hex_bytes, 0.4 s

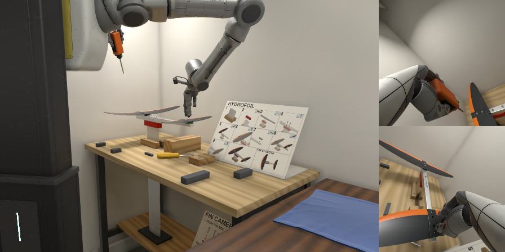R -4 179 1378, -1 100 5, -11 -5 99, 3, tips 17 41 135, 26 58 136, 7 61 136, -11 44 69. L -369 -159 1533, 15 92 37, -54 39 -75, 36, tips 14 -25 134, 26 -76 136, 7 -77 135, -11 -68 132. Base. Camera 391, 0 17 99, 100 0 0

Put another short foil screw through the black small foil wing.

823802845800800800FFF8008008008008008008008008008008008007FD7FE803800800800CD3800800800800800800800800800800800800800800800
